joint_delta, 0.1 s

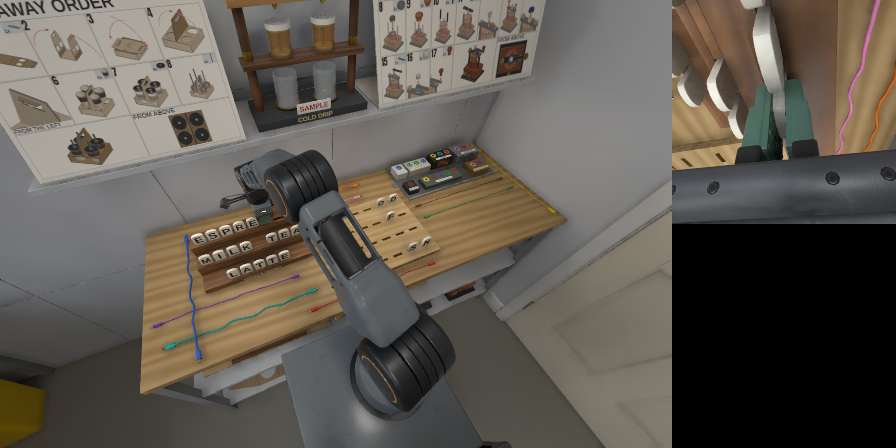R joints -14 55 73 0 50 -76, 615 139 130, 4 0 -100, 100 1 4, 7. Torso joints 543. Base. Camera 9 138 804, 57 -24 -79, -38 -92 0

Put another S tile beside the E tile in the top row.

R500504494499506501514 B500500500
